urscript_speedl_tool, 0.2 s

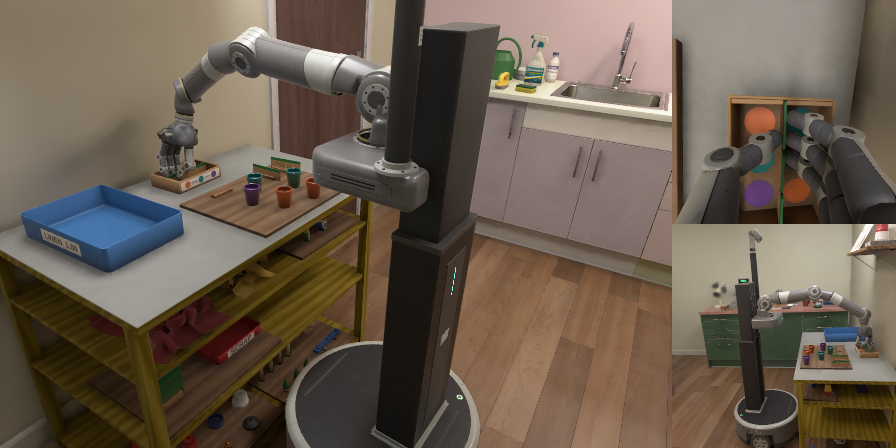R -526 599 1532, -21 97 -11, -85 -13 51, 3, tips 0 -15 175, 30 12 178, 0 11 177, -30 11 178. Base. Camera 1433, 1 45 89, 100 -2 0

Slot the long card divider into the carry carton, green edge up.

speedl(in_tool([0.000, 0.004, -0.054, 0.00, 0.00, 0.00]), a=5)
rq_move(218)
set_thumb([0.000, -0.057, 0.000])
set_index([0.000, 0.057, 0.000])
set_middle([0.000, 0.057, -0.001])
set_ring([0.000, 0.062, 0.000])
set_base([0.000, 0.000, 0.00])
